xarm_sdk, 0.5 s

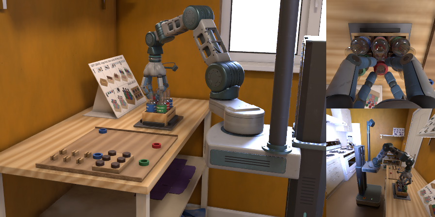R 514 -363 933, 0 0 -100, 69 72 0, 35, tips 0 -27 157, 27 0 157, 0 27 158, -26 0 157. Base. Camera -69 1365 1331, 29 -93 -25, -95 -30 1
arm.set_servo_cartesian([514.3, -363.4, 933.4, 179.8, 0.0, 136.3])
arm.set_gripper_position(185)
arm.move_thumb(0.0, -26.6, 157.4)
arm.move_index(27.2, 0.0, 157.1)
arm.move_middle(0.0, 27.2, 157.7)
arm.move_ring(-26.3, 0.0, 157.3)
base.move(0.0, 0.0, 0.0)

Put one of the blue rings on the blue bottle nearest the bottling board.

arm.set_servo_cartesian([514.3, -363.5, 939.0, 179.8, 0.0, 136.3])
arm.set_gripper_position(236)
arm.move_thumb(0.0, -31.3, 157.6)
arm.move_index(31.2, 0.0, 157.1)
arm.move_middle(0.0, 32.2, 157.8)
arm.move_ring(-31.2, 0.0, 157.4)
base.move(-0.1, 0.0, 0.0)
